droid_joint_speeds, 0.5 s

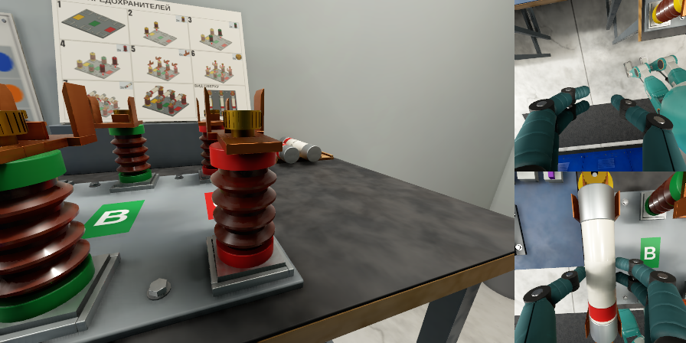R joints 134 14 -78 63 -84 92 -2, 499 159 153, 16 -4 -99, -17 -98 1, 37, tips 0 -27 145, 12 27 146, -12 27 146. L joints 130 127 -71 129 -57 112 -75, 272 405 241, -1 0 -100, -36 -93 0, 29, tips 0 24 146, 12 -22 146, -12 -23 147. Torso joints 392. Base. Camera 180 -43 142, 85 -44 -29, -46 -89 0

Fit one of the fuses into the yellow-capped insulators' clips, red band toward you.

[0.03, 0.00, 0.02, -0.03, 0.02, 0.03, -0.02, 0.64, 0.000, -0.071, 0.026, 0.000, 0.062, 0.018, 0.000, 0.061, 0.017, 0.00, 0.00, 0.00, 0.00, 0.00, 0.00, 0.00, 0.77, 0.000, 0.000, 0.000, 0.000, 0.000, 0.000, 0.000, 0.000, 0.000, 0.000, 0.000, 0.000, 0.000]
